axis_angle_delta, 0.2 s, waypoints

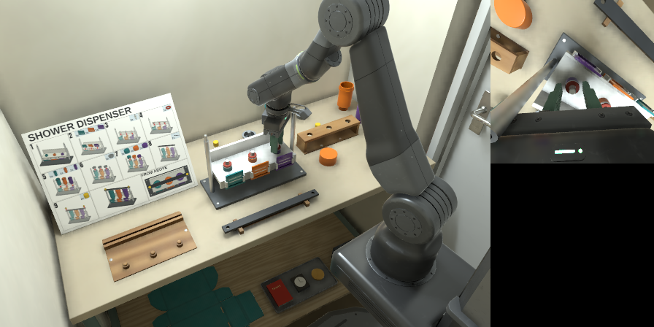R 540 27 110, 0 0 -100, -55 83 0, 38. Base. Camera -230 614 907, 63 -39 -67, -54 -84 -3

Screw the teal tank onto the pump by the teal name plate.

position: 0.0 0.1 1.1; rotation: 0.32 -0.95 -0.06 0.1
base: 0.0 0.0 0.0
